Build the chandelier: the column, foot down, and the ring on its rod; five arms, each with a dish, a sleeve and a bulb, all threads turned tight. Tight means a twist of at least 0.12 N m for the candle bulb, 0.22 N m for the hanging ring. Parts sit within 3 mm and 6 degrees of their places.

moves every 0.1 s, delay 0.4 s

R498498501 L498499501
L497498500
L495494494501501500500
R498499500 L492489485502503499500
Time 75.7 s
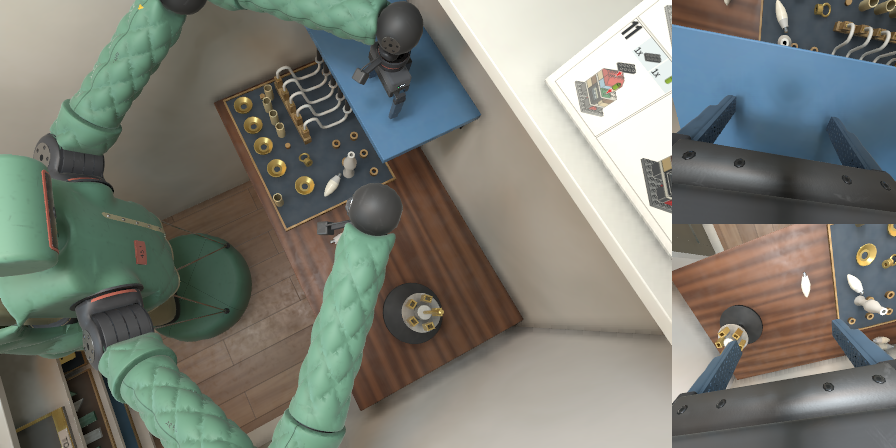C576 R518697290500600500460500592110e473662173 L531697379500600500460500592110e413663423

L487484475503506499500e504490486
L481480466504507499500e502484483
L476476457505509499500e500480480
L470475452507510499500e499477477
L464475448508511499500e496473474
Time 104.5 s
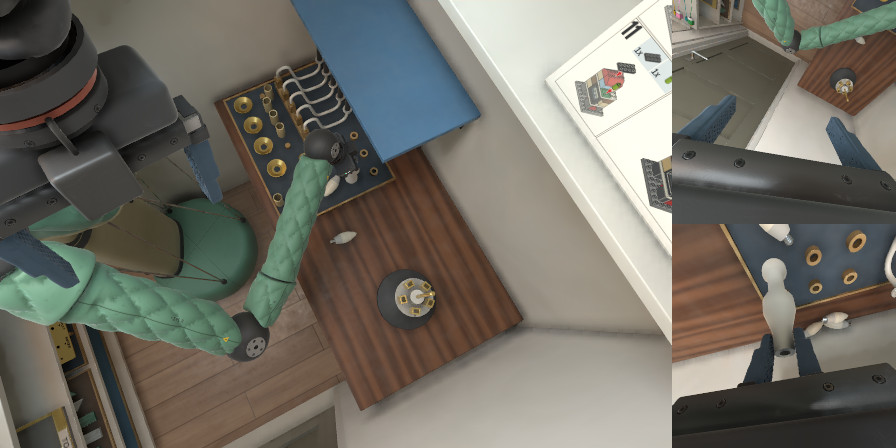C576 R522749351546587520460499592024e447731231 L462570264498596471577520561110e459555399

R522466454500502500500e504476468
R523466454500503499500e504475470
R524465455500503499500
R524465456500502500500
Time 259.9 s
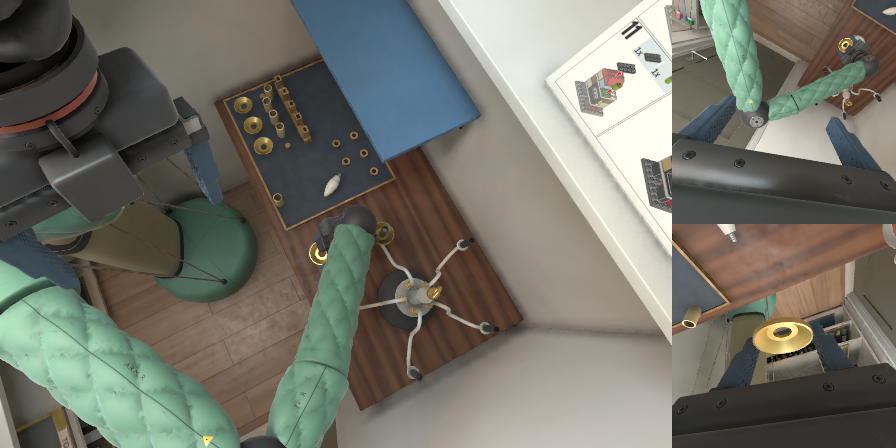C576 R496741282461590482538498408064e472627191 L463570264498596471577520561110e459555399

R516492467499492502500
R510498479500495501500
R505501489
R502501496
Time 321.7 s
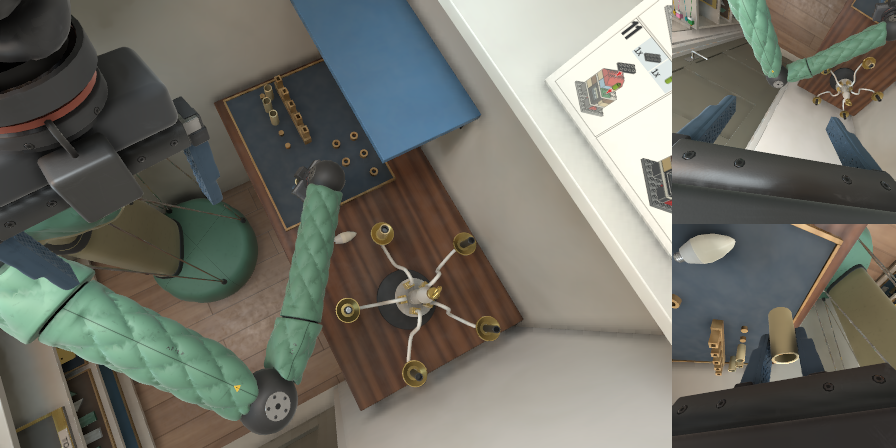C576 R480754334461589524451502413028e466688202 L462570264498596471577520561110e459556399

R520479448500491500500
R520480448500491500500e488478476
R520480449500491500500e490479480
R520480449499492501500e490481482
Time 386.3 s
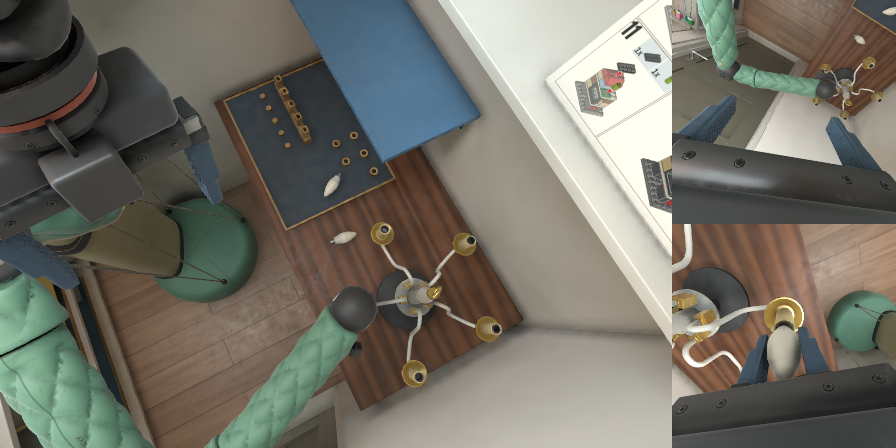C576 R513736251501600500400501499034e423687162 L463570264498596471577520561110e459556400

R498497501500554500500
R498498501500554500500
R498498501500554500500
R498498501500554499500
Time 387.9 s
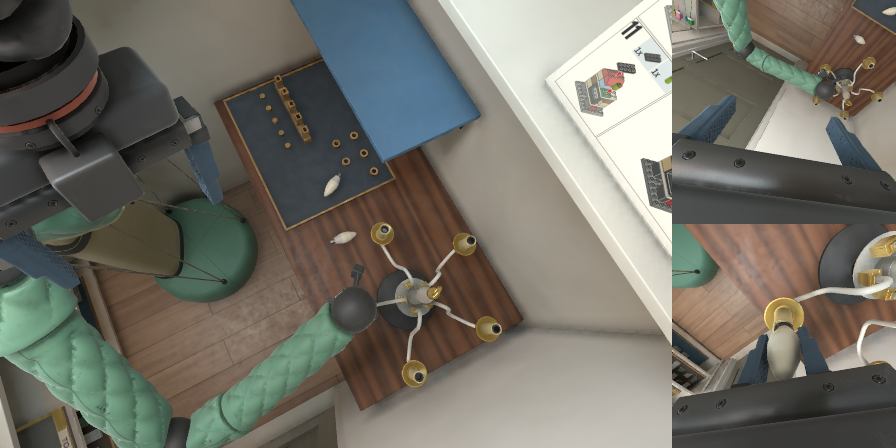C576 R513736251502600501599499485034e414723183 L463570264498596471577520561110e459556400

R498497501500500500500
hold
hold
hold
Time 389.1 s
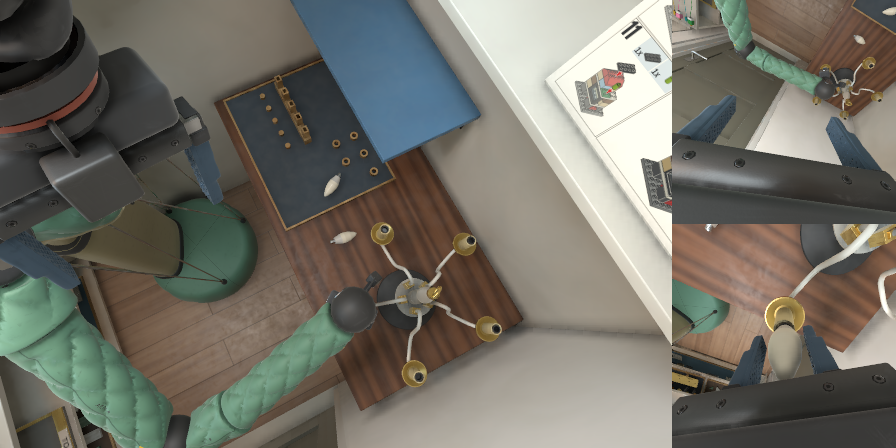C576 R513736251501600500597499477046e416715177 L462570264498596471577520561110e459556400

R499498501500446499500
R498498501500446500500
R499497501499446500500
R499498501499447500500
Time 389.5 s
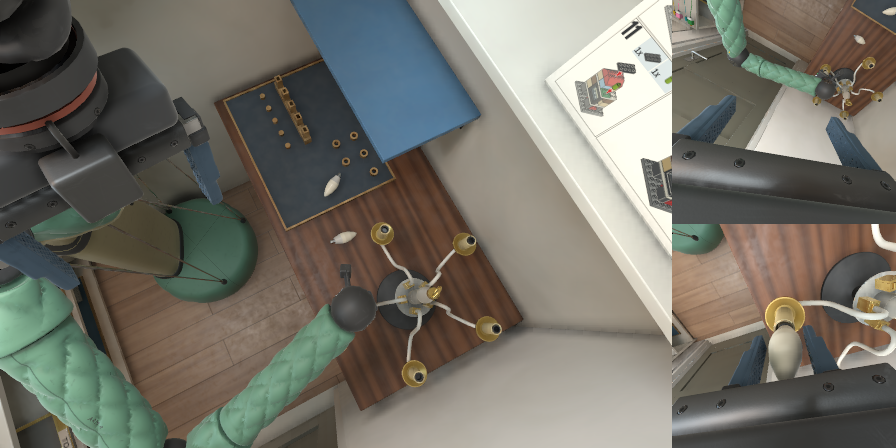C576 R513736251501600500583499555046e418704170 L462570264498596471577520561110e459556400

R499498501499447500500
R499498501499447500500
R498498501500447500500
R498498501500447500500
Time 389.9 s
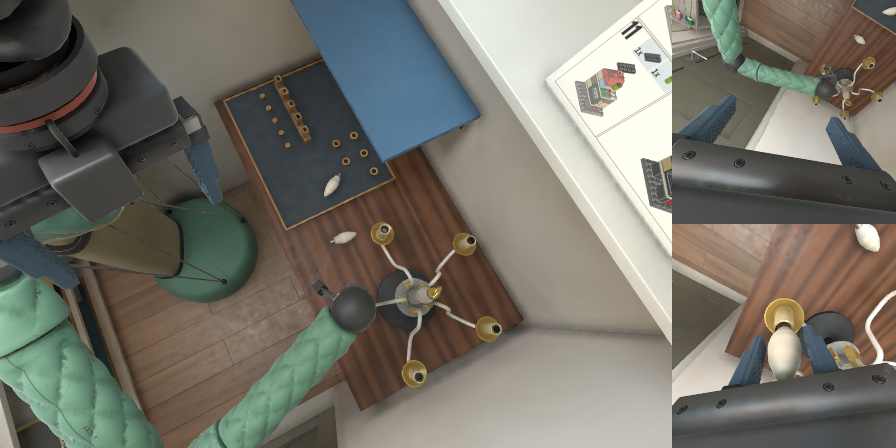C576 R513736251501600500505500600046e420696166 L462570264498596471577520561110e459556400

R498498501499447499500
R499498501499446499500
R499498501499447500500
R499498501499446500500
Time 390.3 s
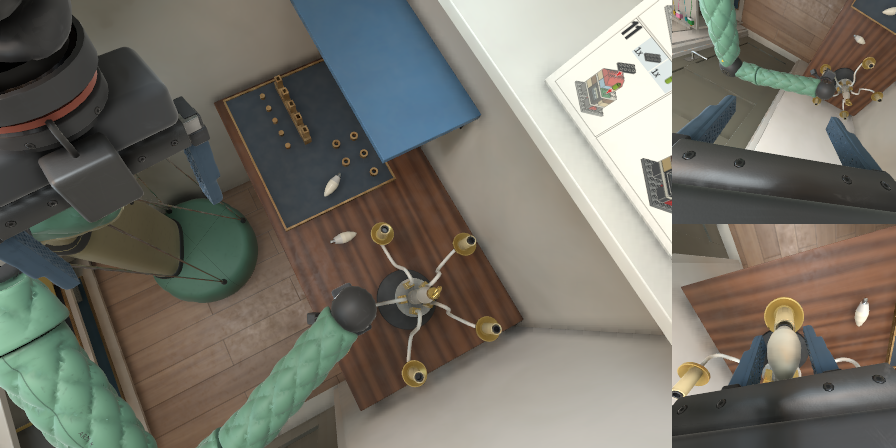C576 R512736251501600501439500579046e422690163 L463570264498596471577520561110e459556400

R499498501499445500500
R499498501499446500500
R499498501499447500500
R499498501500449500500
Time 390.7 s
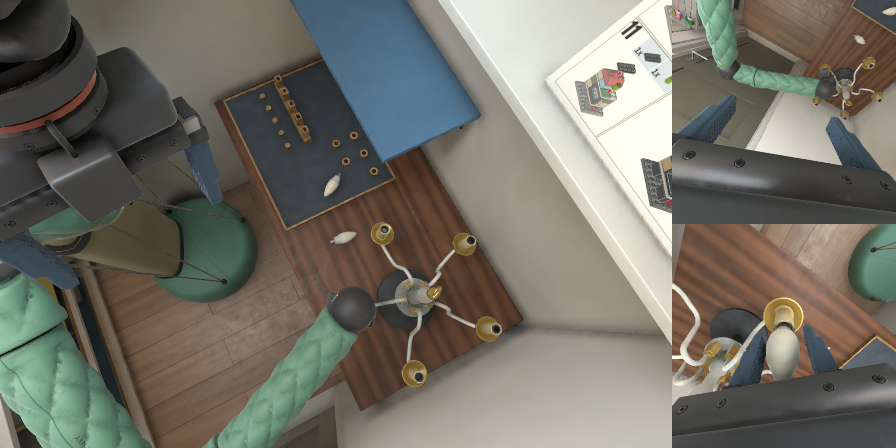C576 R512736251502600500400502509046e423685161 L462570264498596471577520561110e459556400

R498498501500461500500
R498498501500476499500
R498498501500488499500
hold
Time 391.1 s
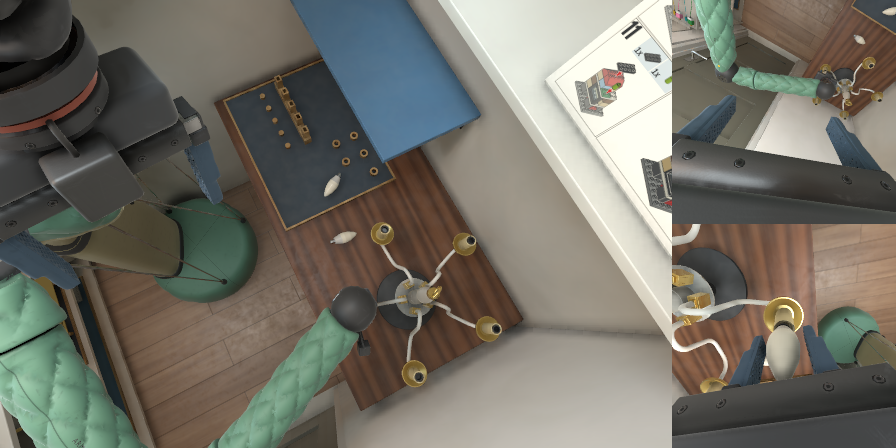C576 R513736251501600500426501433046e424681160 L463570264498596471577520561110e459556400

hold
R499499501500500500483
hold
hold
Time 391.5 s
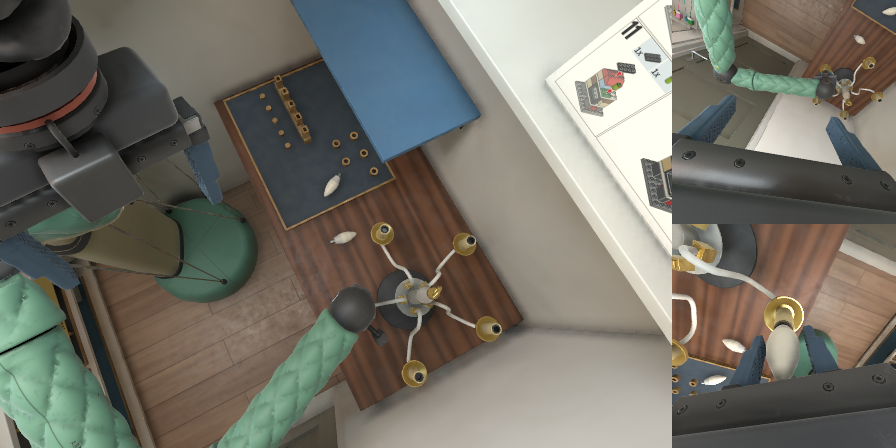C576 R512736251502600501451501413046e424679160 L462570264498596471577520561110e459556400

hold
hold
hold
R499498501500523500500
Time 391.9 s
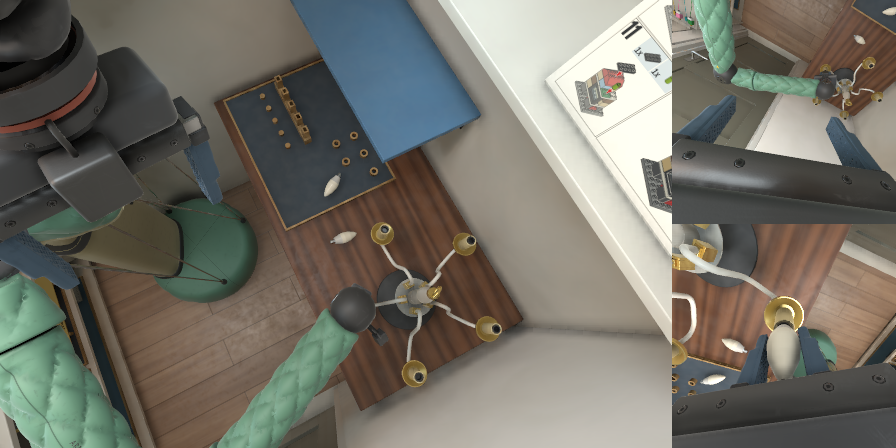C576 R513736251502600501451502413034e424679160 L462570264498596471577520561110e459556400

R499498501500546500500
R498499501500553500500
R498499501501553500500
R498498501501554500500
R498498501501555501500e502511506
R498498501501554501500
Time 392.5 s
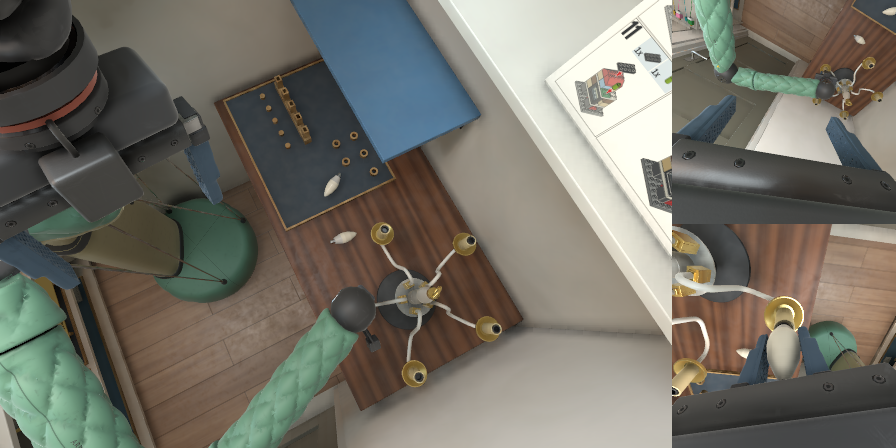C576 R513736251502600500413502451034e424682160 L463570264498596471577520561110e459556400

R498498500500555501500
R498498500500554501500
R498498501501554500500
R497498501501554500500
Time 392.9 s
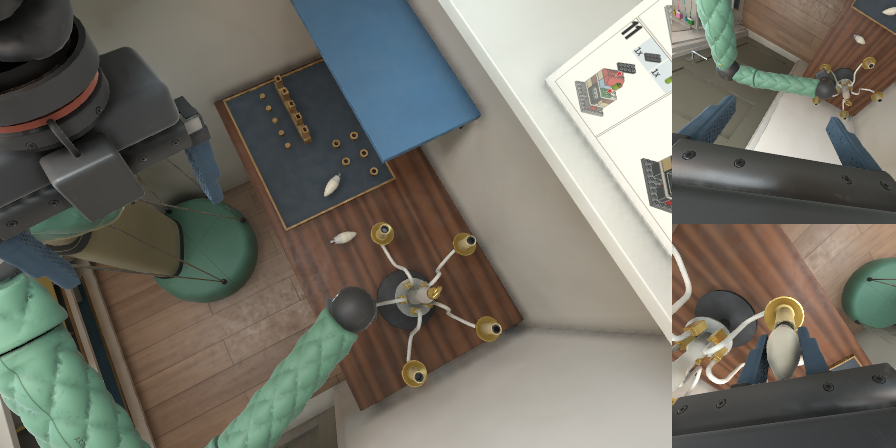C576 R513737251502600501402502521034e422686161 L463570264498596471577520561110e459556400

R497498501500553500500
R497498501500554500500
R498498501500554500500
R497498501500553500500
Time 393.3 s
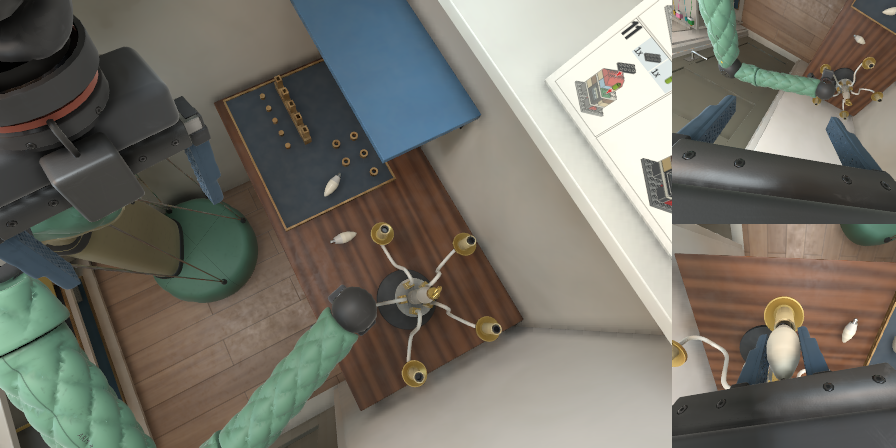C576 R513737251502600501458500591034e421692164 L463570264498596471577520561110e459556400

R497498501501554500500
R498498501501553500500
R498498501501554501500e499520513
R498498501501555500500
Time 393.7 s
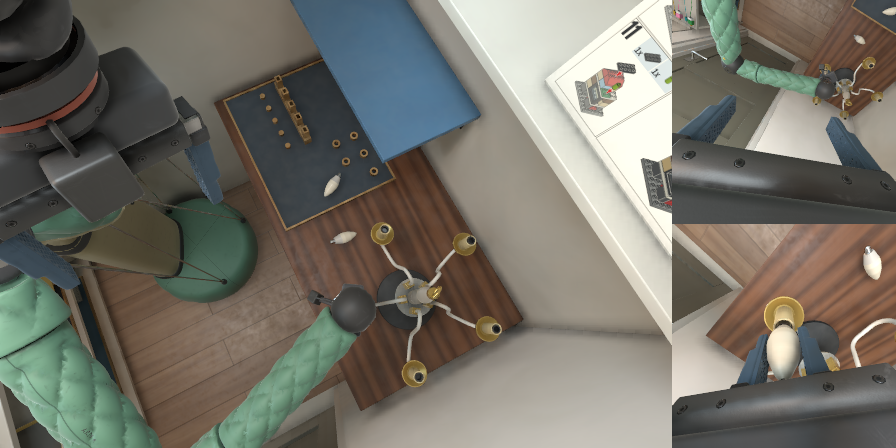C576 R513737251502600500538499592034e419699167 L462570264498596471577520561110e459556400

R498498501500555500500
R498498502500553500500
R498499501500550500500
R498499501500539500500
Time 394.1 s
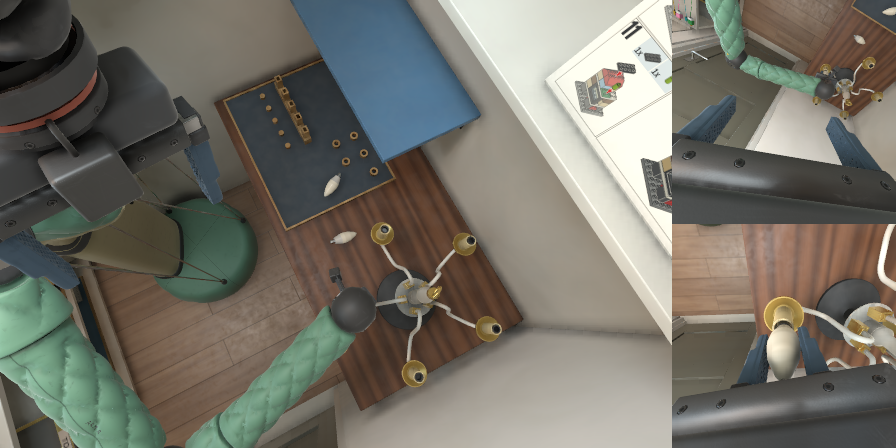C576 R513737251502600501594498534034e417708171 L462570264498596471577520561110e459556400

R498499501500524500512
R499498501500512500500
hold
hold
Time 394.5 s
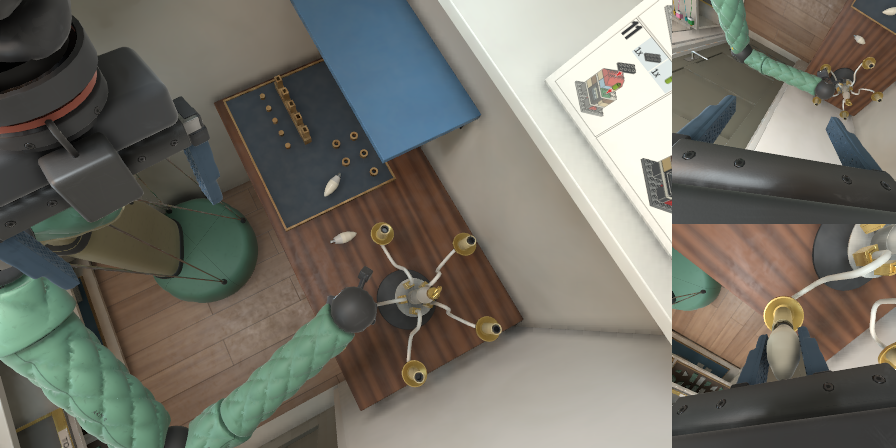C576 R513737251502600500593498464034e415718179 L462570264498596471577520561110e459556400

R498499501500500500500
hold
R499498502
hold
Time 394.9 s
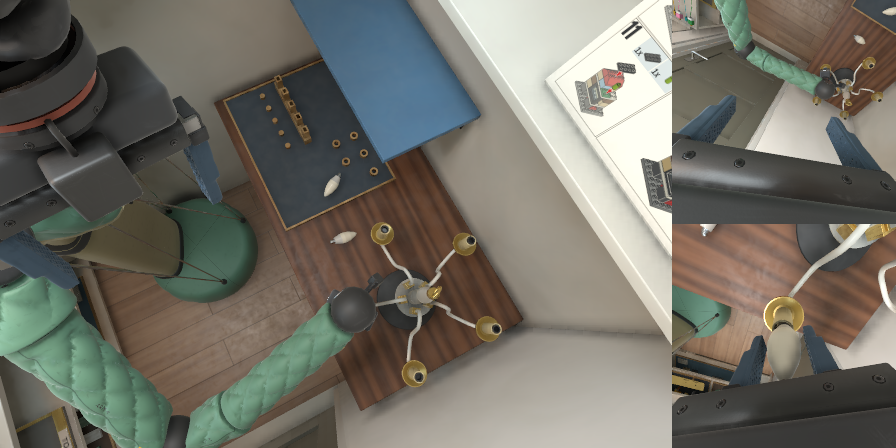C576 R513737251502600500589499454046e414720180 L462570264498596471577520561110e459556400

hold
R499498501500477500500
R499498501499454500500
R499498499499447499500e509471481
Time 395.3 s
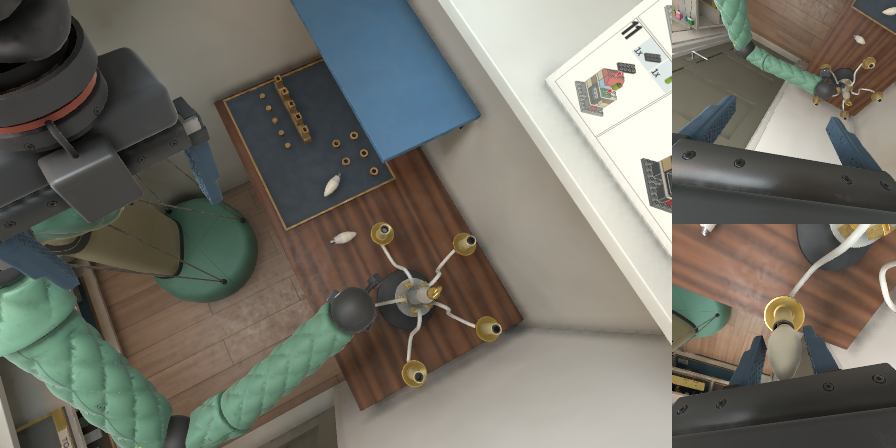C576 R513737251501600500589499454046e414720180 L462570264498596471577520561110e459556400

R498498500500446500500
R498497501499447500500
R499498502499446500500
R499498501500447500500
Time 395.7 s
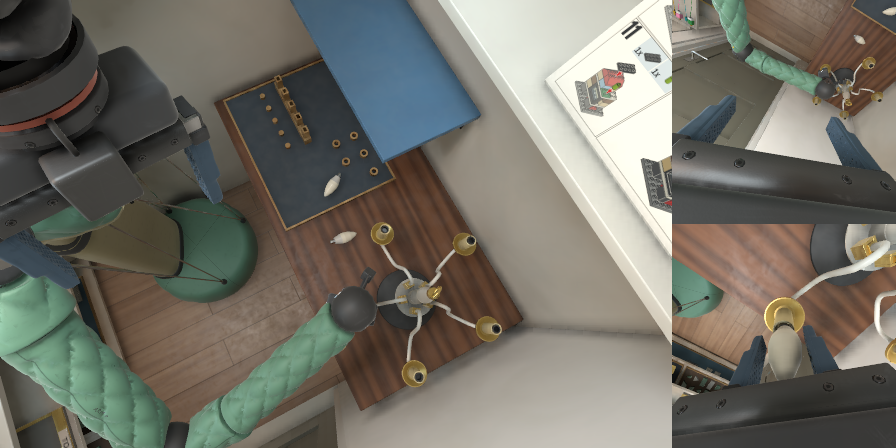C576 R513737251502600500600498508046e416711174 L463570264498596471577520561110e459556400

R499498501500446500500
R499498501499445500500
R499498500499446499500
R498498501500446500500
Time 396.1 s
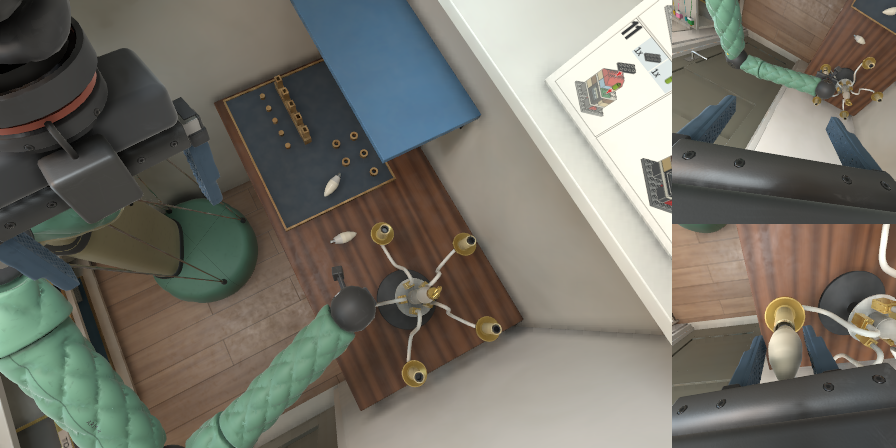C576 R513737251501600500563499578046e419702168 L463570264498596471577520561110e459556400

R498497501499447500500
R499498501499447500500
R499498501499447500500
R499498501499448500500
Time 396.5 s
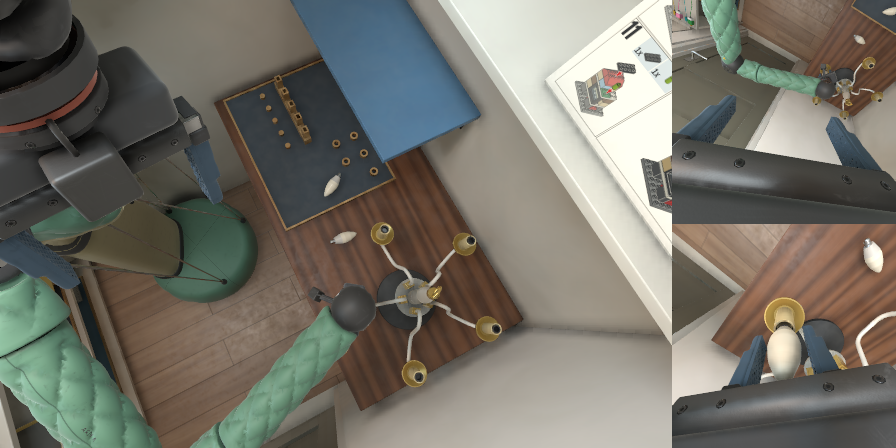C576 R513737251502600500495500600046e421694164 L463570264498596471577520561110e459556400

R499498501499447500500
R499498501500446500500
R498498501500446500500
R498498501499447499500
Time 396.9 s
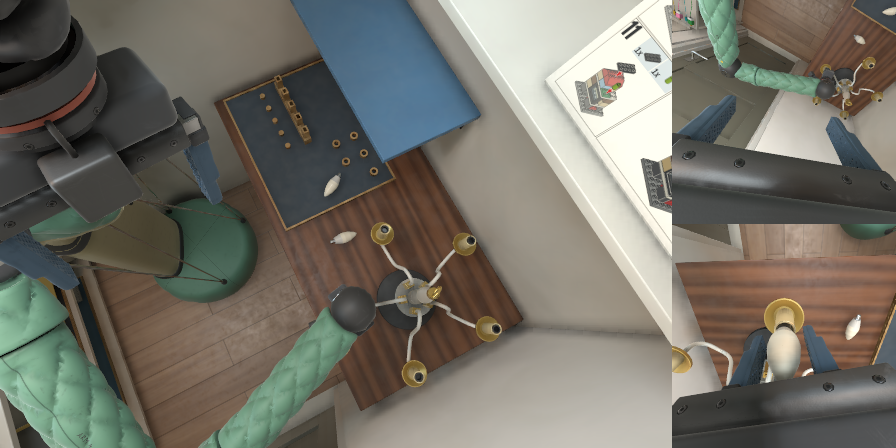C576 R513737251502600500424501565046e422688162 L462570264498596471577520561110e459556400

R499498501499447499500
R499498501499446500500
R499498501499448500500
R499498501499460500500
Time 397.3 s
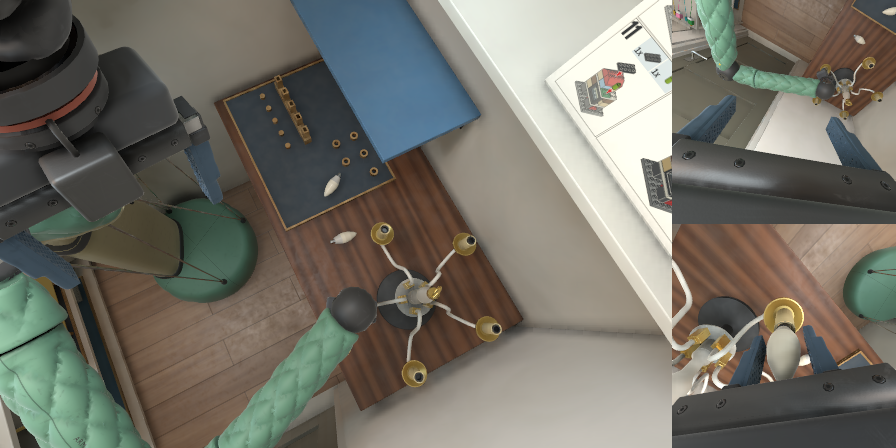C576 R512737251502600500402502478046e423683161 L462570264498596471577520561110e459556400

R499498501500475500500
R498499501500489500500
hold
hold
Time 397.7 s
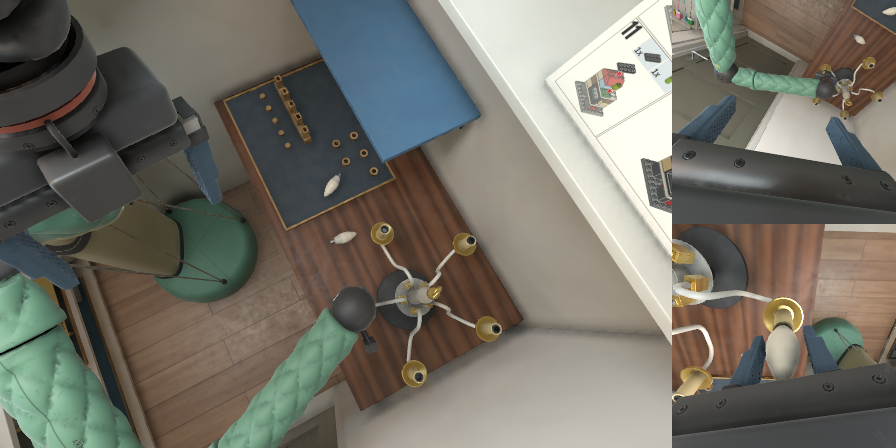C576 R513737251501600500438501422046e425680160 L462570264498596471577520561110e459556400

R499498501500500500483
hold
hold
hold
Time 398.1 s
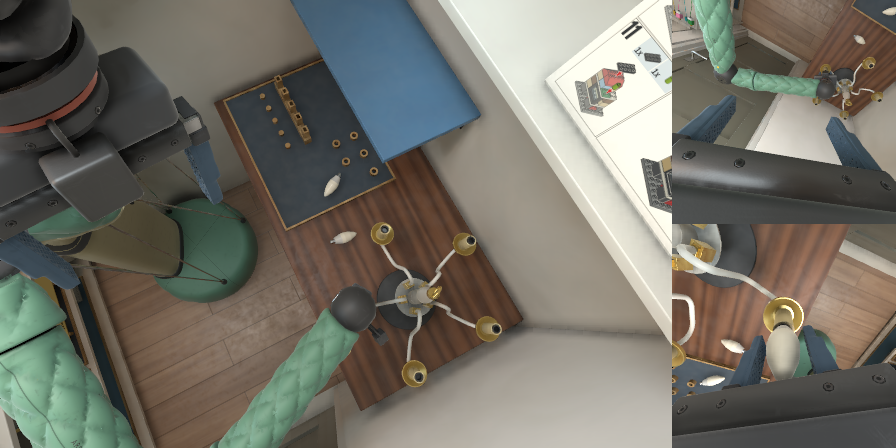C576 R512737251501600500450501413046e425679160 L462570264498596471577520561110e459556400

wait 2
R498498501500523499500
R498498501501545499500
R498498501501552500500
R499498501501554500500
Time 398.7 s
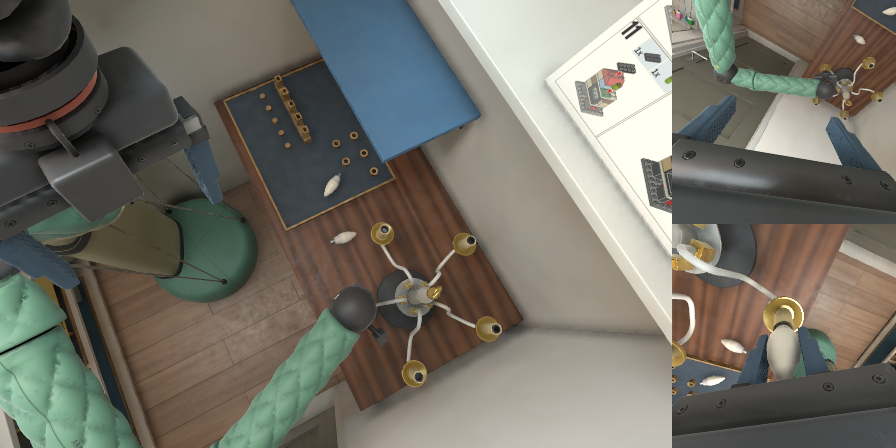C576 R513737251501600500451501413034e425680160 L462570264498596471577520561110e459556400

R498498501501553500500
R498498501501553500500e501510505
R498498501500553500500
R498498501500555500500
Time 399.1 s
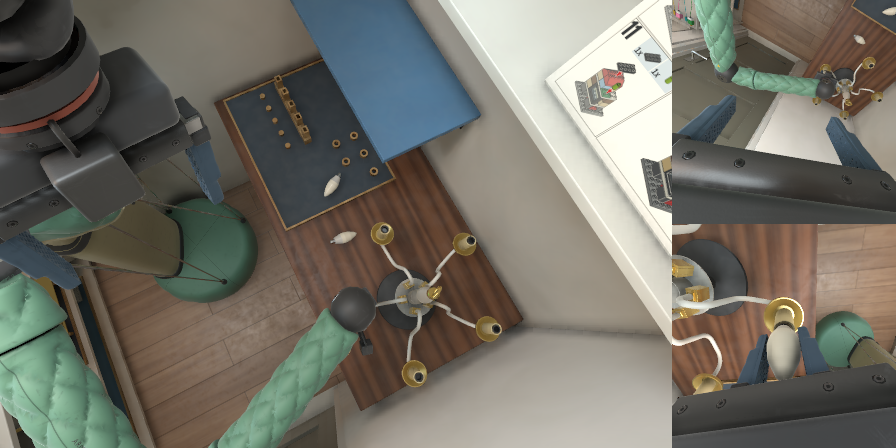C576 R513737251502600500404502471034e423683161 L463570264498596471577520561110e459556400

R498498501500554500500
R498498501501554500500
R498498501500553500500
R498498500500555500500
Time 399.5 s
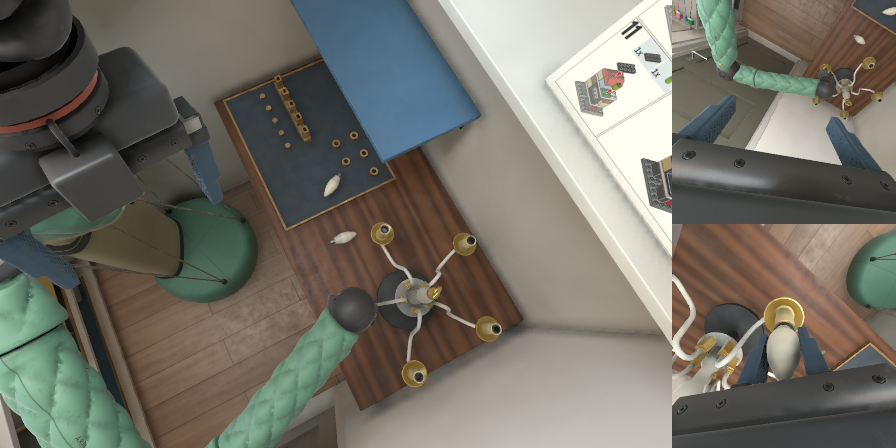C576 R513737251501600500408501540034e422687162 L463570264498596471577520561110e459556400

R498498500500555500500
R497498501500553500500
R497498501500553500500
R497498501500554500500
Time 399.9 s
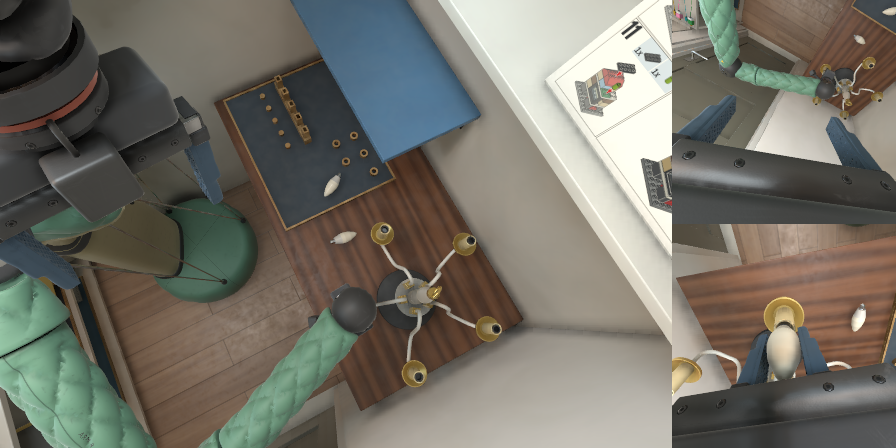C576 R513737251501600501478500597034e421693164 L462570264498596471577520561110e459556400

R497498501500554500500e499519512
R498498501500554500500
R498498501501554500500
R498498501501554500500
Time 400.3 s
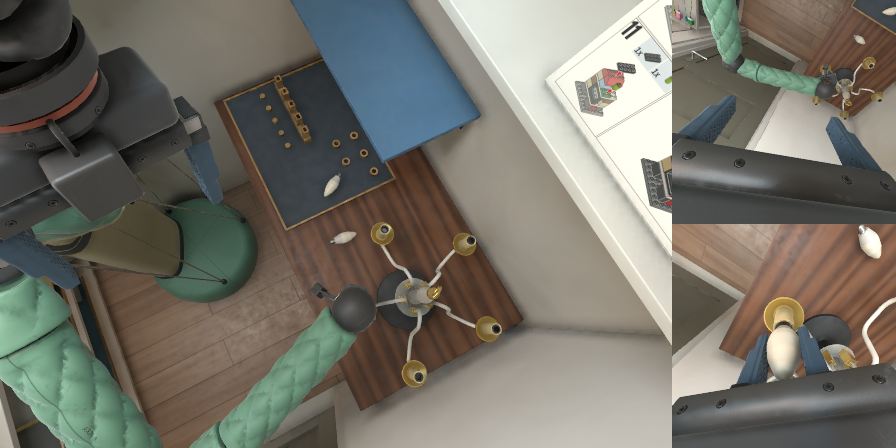C576 R513737251502600501556498583034e419701168 L463570264498596471577520561110e459556400

R498498501500553500500
R498499501500551500500
R498499501500538500500e499518515
R498498501500525500512
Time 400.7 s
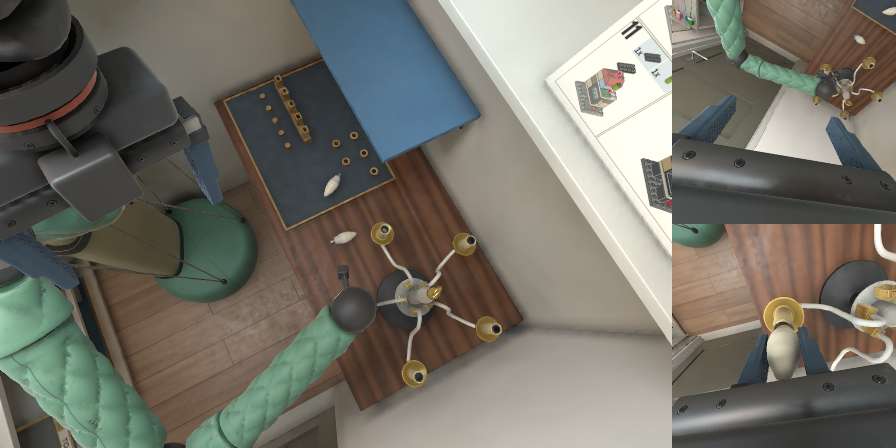C576 R513737251502600501597498525034e416710173 L462570264498596471577520561110e459556400

R498498501500512500500
hold
hold
hold
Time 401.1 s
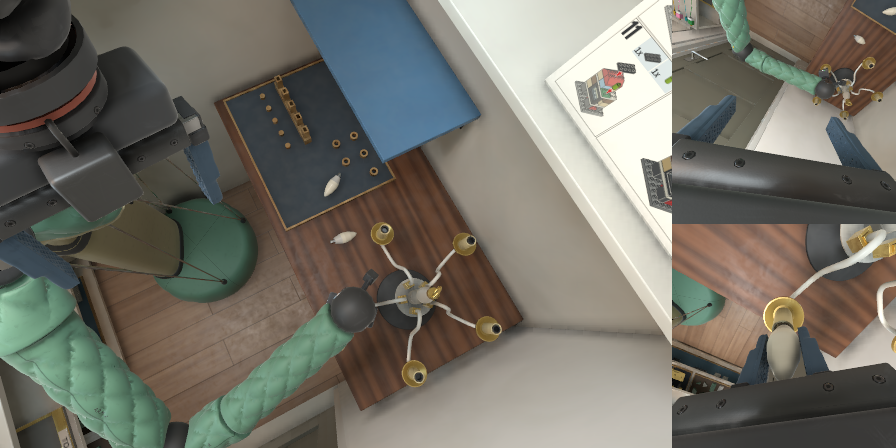C576 R513738251502600500592498460034e414718178 L462570264498596471577520561110e459556400

hold
hold
hold
R499498501500477500500
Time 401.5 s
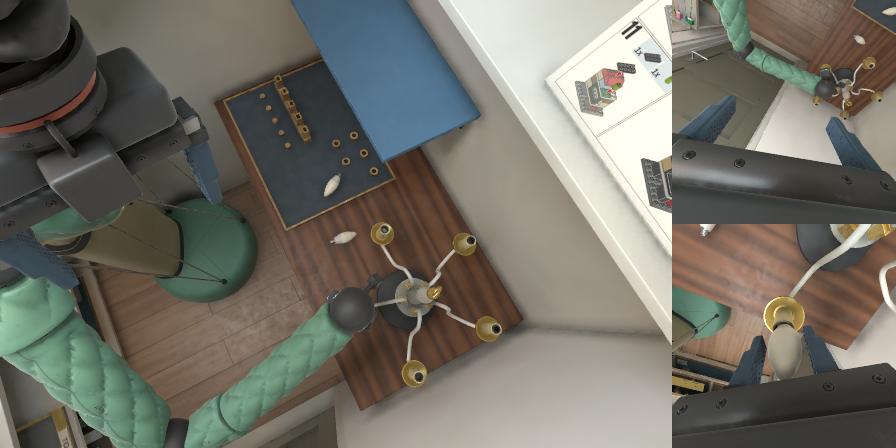C576 R512737251502600500589498454046e414719179 L462570264498596471577520561110e459556400

R499498501499454500500
R499498500499447500500
R499498501499446500500
R499498501500448500500
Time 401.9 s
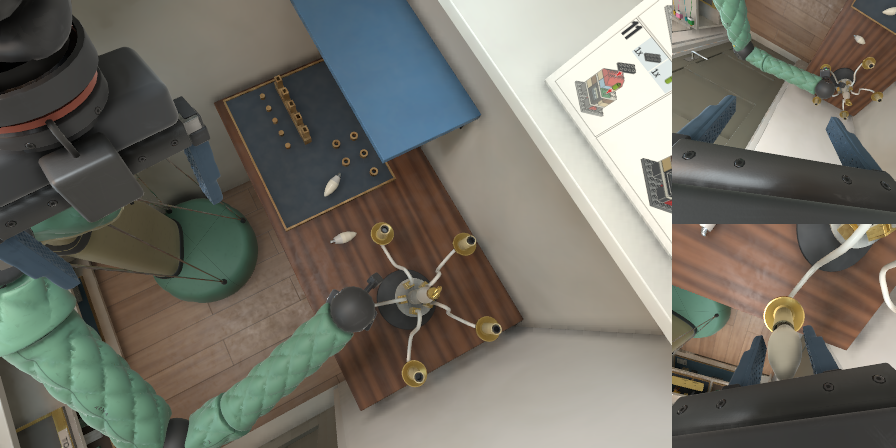C576 R512738251502600500595499468046e415717177 L463570264498596471577520561110e459556400

R498498501500447500500
R499498501499445500500
R499498501499445500500
R499498502500446500500
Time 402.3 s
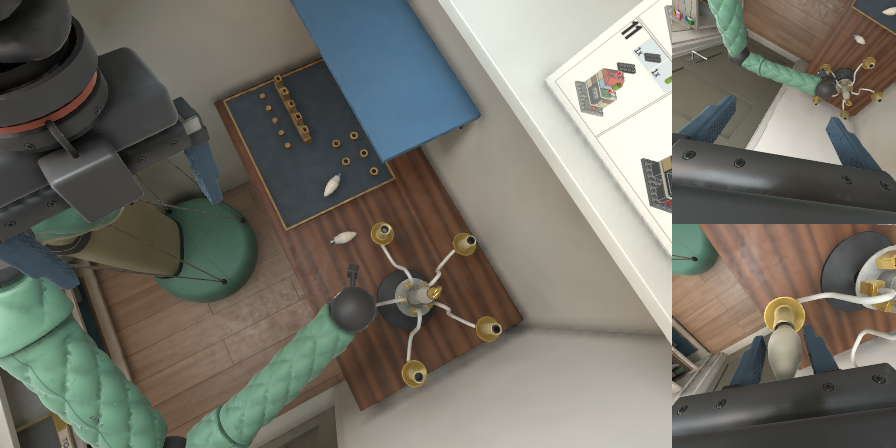C576 R513738251501600500589499546046e418706170 L462570264498596471577520561110e459556400

R499498501500447500500
R498498501499446500500
R498497500499446499500
R499498501499446499500
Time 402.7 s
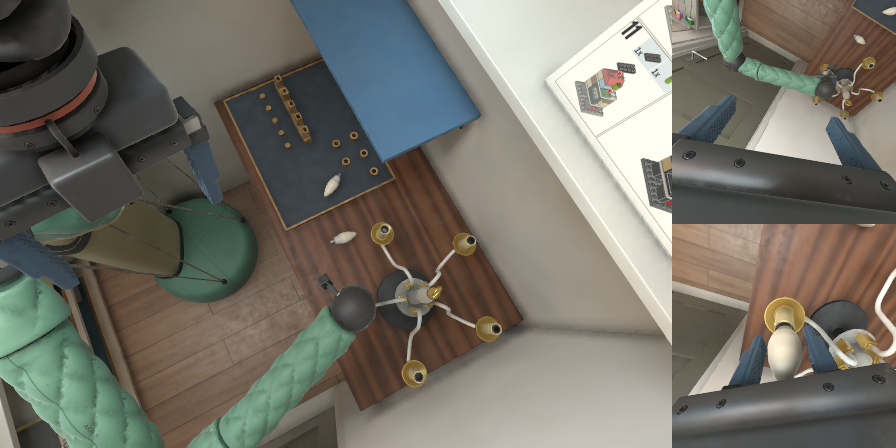C576 R513738251501600500536499593046e420697166 L463570264498596471577520561110e459556400

R499498501499446500500
R499498501499445500500
R499498501499446500500
R499498502499446500500
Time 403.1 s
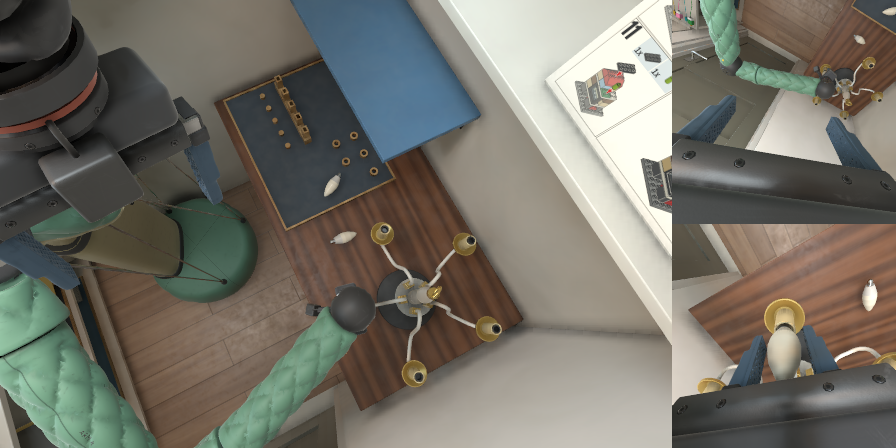C576 R513738251502600500448501585046e421691163 L462570264498596471577520561110e459556400

R498498501499447500500
R498498500499445500500
R499498501499445500500
R499498502500447500500
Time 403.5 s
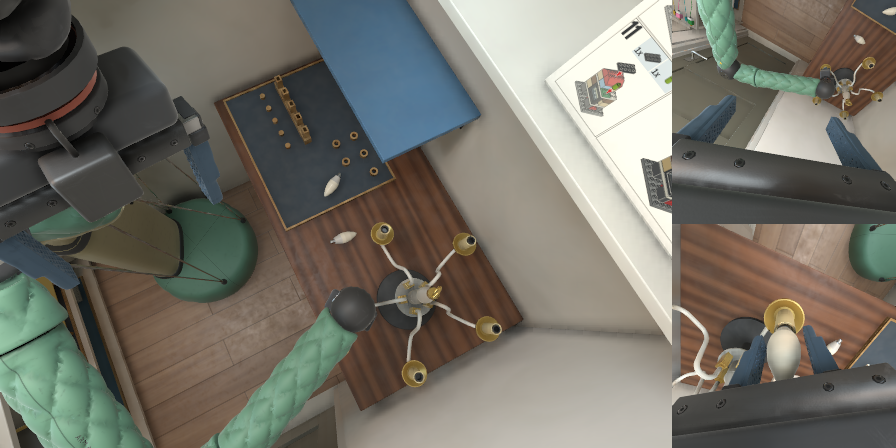C576 R513738251502600500402502520046e423686162 L463570264498596471577520561110e459556400

R499498501500450500500
R499498500499461499500
R498498501499476499500
R498498501500488500500
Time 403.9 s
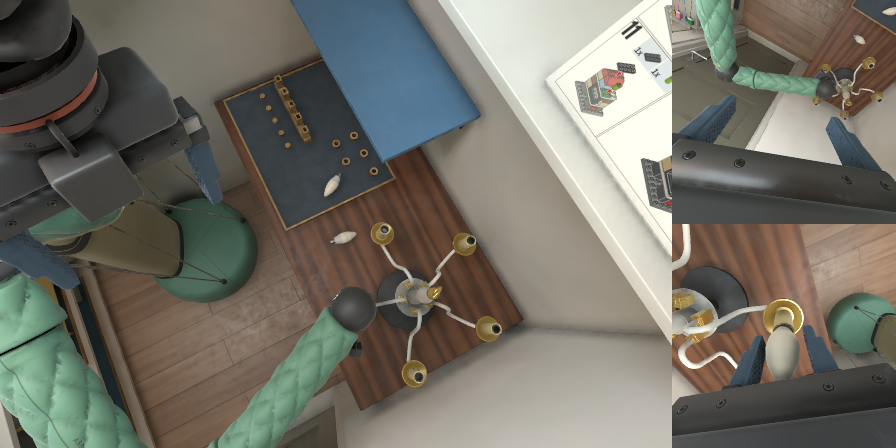C576 R513737251501600500414501449046e424681160 L462570264498596471577520561110e459556400

R499498501
hold
R499498501500501500482
hold
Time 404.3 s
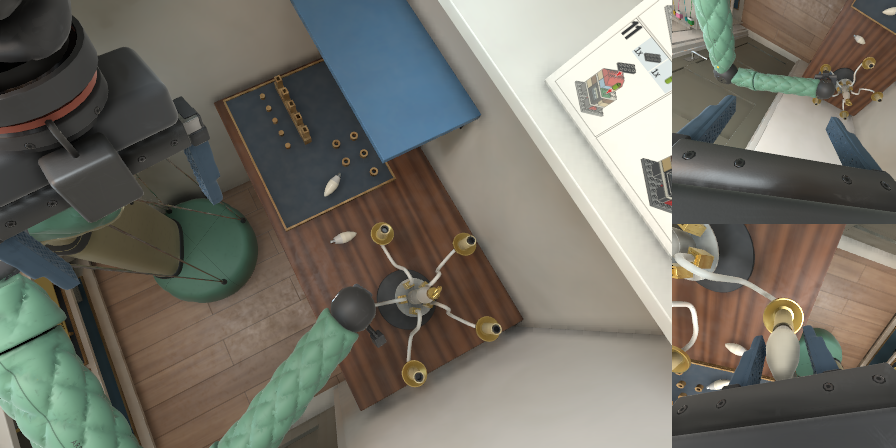C576 R512737251502600500451501413046e424679160 L462570264498596471577520561110e459556400

hold
hold
hold
hold
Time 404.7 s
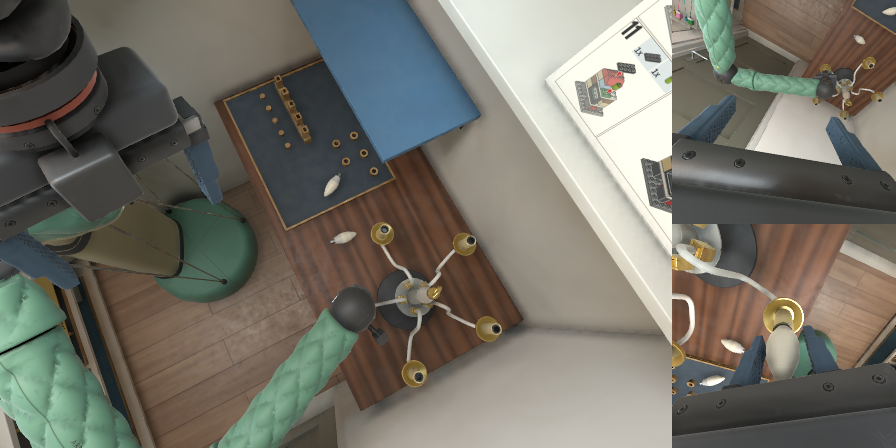C576 R513737251502600500450501413046e425679160 L463570264498596471577520561110e459556400

hold
hold
hold
hold
R498499501500523500500
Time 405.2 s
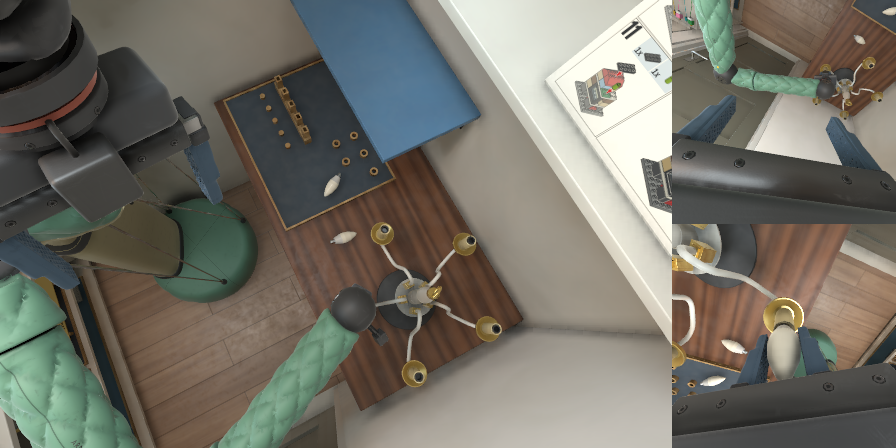C576 R513737251501600500450501413034e425679160 L462570264498596471577520561110e459556400

R498499501500546500500
R498499501501555500500e501508504
R498498501501555500500
R498498501500554501500
R498498501500555500500
R498498501500556500500
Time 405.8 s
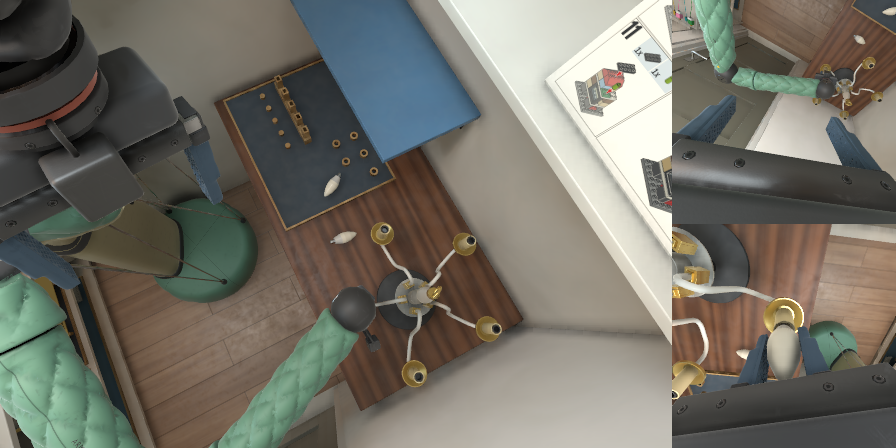C576 R513738251502600501412502453034e424681160 L463570264498596471577520561110e459556400

R498498501501554500500
R498498500501555500500
R498498501501555500500
R498498501501556500500
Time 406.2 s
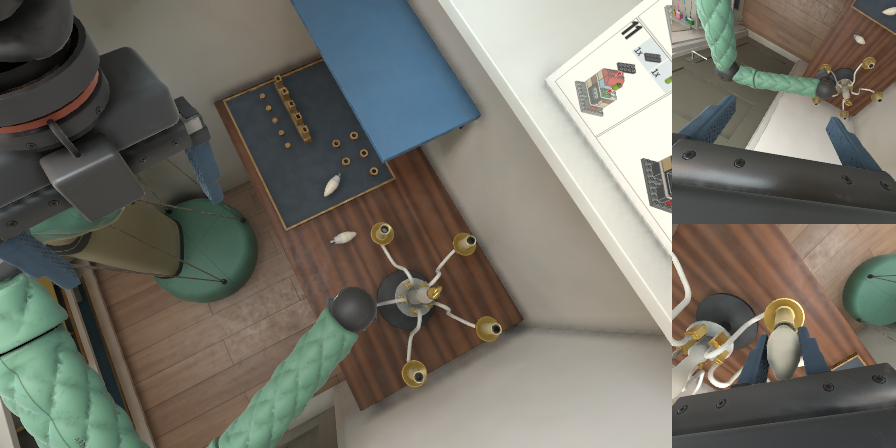C576 R513738251502600500406501534034e423686161 L463570264498596471577520561110e459556400

R498498501500555500500
R497498501500554501500
R497498501500555501500
R498498501500555500500
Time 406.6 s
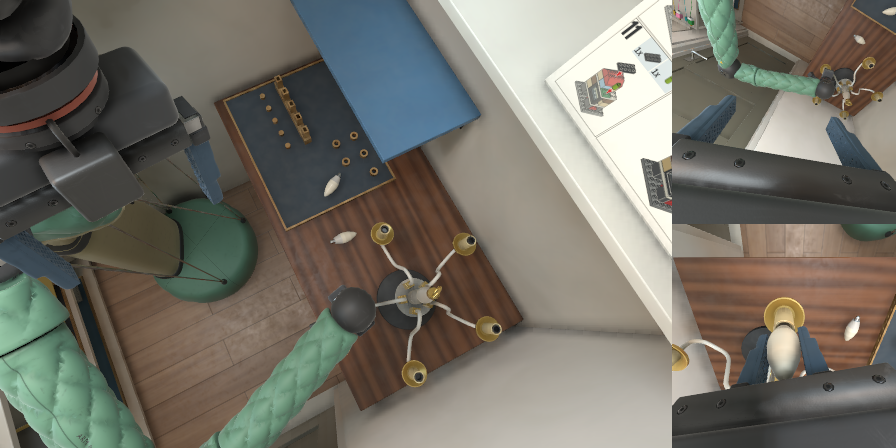C576 R513738251502600501463500593034e421691163 L463570264498596471577520561110e459556400

R498498501500553500500
R497498501500546500500
R498498500500540500500
R498498501500538500500
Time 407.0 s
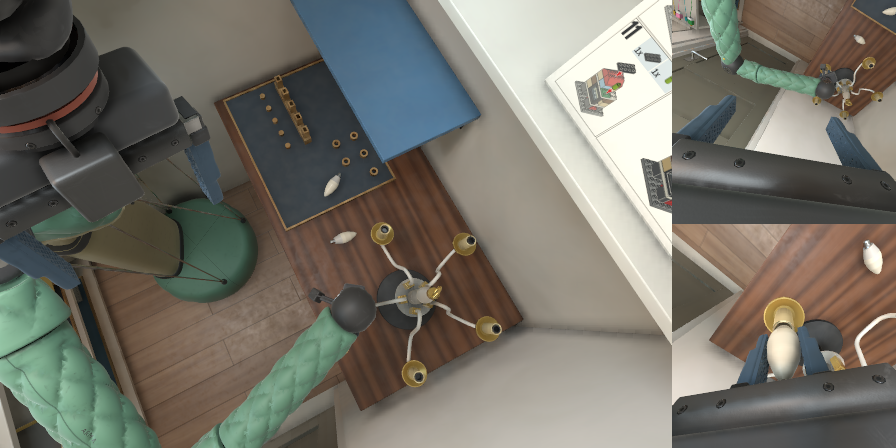C576 R513738251502600501535499594034e419699167 L463570264498596471577520561110e459556400

R498498501500536501500e501511508
R498498500500536500500e504498501
R498498500500537500500e504499501
R498498501501537500504
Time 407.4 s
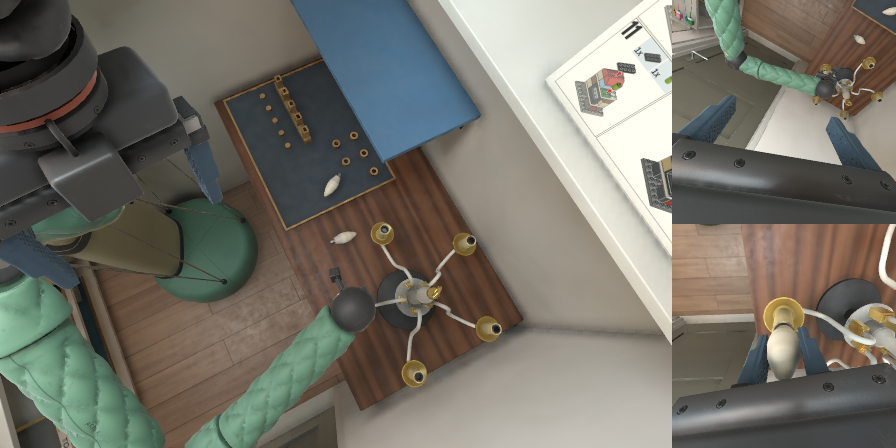C576 R513738251502600501586498551034e417706170 L462570264498596471577520561110e459556400

R498498501501536500500
R498498501500531500500
R498499500500523500500
R498499501500515500500
